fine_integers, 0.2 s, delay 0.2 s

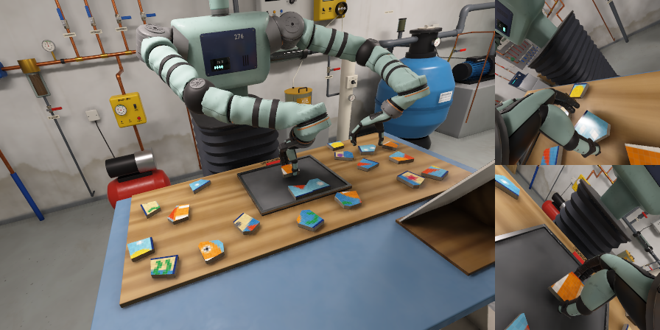R 399 56 49, 0 0 -100, -100 0 0, 45, tips 13 8 105, 18 65 105, 3 65 105. L 368 364 47, 0 -1 -100, 61 79 -1, 66, tips 13 0 105, 18 -78 105, 3 -79 106. Base. Camera 999 -242 434, -85 24 -48, 33 94 -10
39878,5557,4872,22242,-22155,13,4479,1294,761,10485,1781,6471,10486,348,6529,10523,36790,36421,4660,-10100,-29732,99,6593,1273,-3,10485,1779,-7826,10520,332,-7885,10558,0,0,0

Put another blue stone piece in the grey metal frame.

39295,5303,4223,22387,-22103,57,3017,1297,1357,10474,1776,6203,10450,352,6267,10463,36965,36210,2852,-10241,-29679,-50,5709,1273,-303,10485,1777,-7122,10520,332,-7385,10558,-5,-9,0
